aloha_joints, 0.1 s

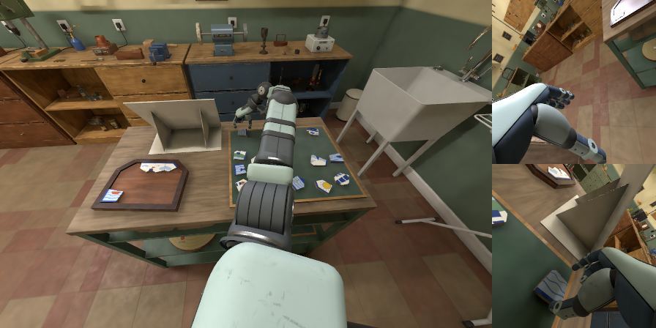R joints 170 77 -75 38 -63 -54 -43, 263 -711 57, 1 1 -100, 97 22 1, 39, tips 13 4 104, 13 75 105, 5 36 62, -8 34 55. L joints 169 71 47 99 80 -29 -88, 423 375 275, 1 0 -100, -87 50 -1, 81, tips 13 10 103, 18 -89 104, 3 -90 105, -11 -90 102. Torso joints 678. Base. Head -75 50. Camera 71 -76 568, 17 -61 -77, -96 -26 0
[2.946, 1.240, 0.816, 1.735, 1.399, -0.509, -1.544, 1.00, 0.013, 0.010, 0.103, 0.018, -0.089, 0.104, 0.003, -0.090, 0.105, -0.011, -0.090, 0.102, 2.968, 1.343, -1.301, 0.661, -1.106, -0.943, -0.747, 0.49, 0.013, 0.004, 0.104, 0.013, 0.075, 0.105, 0.005, 0.036, 0.062, -0.008, 0.034, 0.055, 0.678, 0.000, 0.000, 0.000, -1.303, 0.879]

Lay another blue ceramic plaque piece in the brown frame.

[2.947, 1.240, 0.816, 1.736, 1.400, -0.508, -1.544, 1.00, 0.013, 0.010, 0.103, 0.018, -0.089, 0.104, 0.003, -0.089, 0.105, -0.011, -0.090, 0.102, 2.979, 1.384, -1.267, 0.605, -1.089, -0.993, -0.765, 0.48, 0.013, 0.004, 0.104, 0.013, 0.074, 0.105, 0.005, 0.036, 0.062, -0.008, 0.034, 0.055, 0.678, 0.000, 0.000, 0.000, -1.302, 0.879]
